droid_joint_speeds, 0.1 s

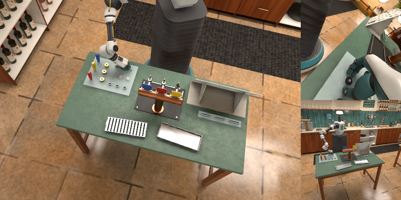R joints -27 70 81 120 -58 -99, 240 -500 16, 1 3 -100, 42 91 3, 31, tips 15 23 125, 24 70 125, 6 70 125, -10 40 66, -21 39 60. Torso joints 437. Base. Camera 1275 -680 1552, -42 17 -89, 27 96 6

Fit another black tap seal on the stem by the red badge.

[0.01, -0.02, -0.02, -0.02, -0.01, 0.00, 0.79, 0.000, 0.000, 0.000, 0.000, 0.000, 0.000, 0.000, 0.000, 0.000, 0.000, 0.000, 0.000, 0.000, 0.000, 0.000, 0.000, 0.000, 0.000, 0.00]
